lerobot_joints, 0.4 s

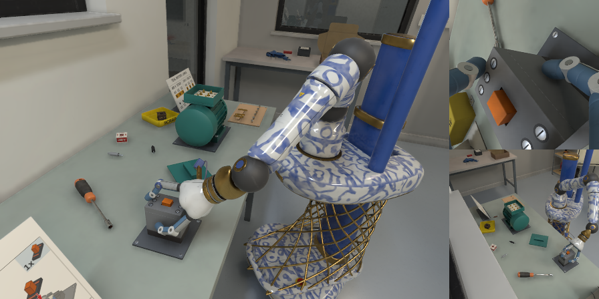R joints -57 49 -29 91 -49 36 -67, 633 213 63, 66 -40 -63, -52 36 -77, 63, tips 0 -50 146, 32 10 143, -32 10 144. Torso joints 462. Base. Camera 665 725 536, -28 -82 -50, -95 29 6
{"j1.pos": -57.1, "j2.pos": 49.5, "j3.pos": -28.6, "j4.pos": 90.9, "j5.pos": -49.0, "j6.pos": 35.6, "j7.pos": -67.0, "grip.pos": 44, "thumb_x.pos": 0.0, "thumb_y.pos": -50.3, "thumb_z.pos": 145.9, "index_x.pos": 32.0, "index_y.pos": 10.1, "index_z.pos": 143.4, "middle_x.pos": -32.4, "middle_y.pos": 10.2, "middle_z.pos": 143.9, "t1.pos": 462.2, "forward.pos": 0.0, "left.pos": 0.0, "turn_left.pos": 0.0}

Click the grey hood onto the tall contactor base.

{"j1.pos": -57.4, "j2.pos": 50.4, "j3.pos": -28.8, "j4.pos": 90.7, "j5.pos": -49.2, "j6.pos": 35.7, "j7.pos": -66.5, "grip.pos": 34, "thumb_x.pos": 0.0, "thumb_y.pos": -15.9, "thumb_z.pos": 137.2, "index_x.pos": 1.0, "index_y.pos": 0.2, "index_z.pos": 131.0, "middle_x.pos": -0.4, "middle_y.pos": -0.5, "middle_z.pos": 130.4, "t1.pos": 461.1, "forward.pos": 0.0, "left.pos": 0.0, "turn_left.pos": 0.0}
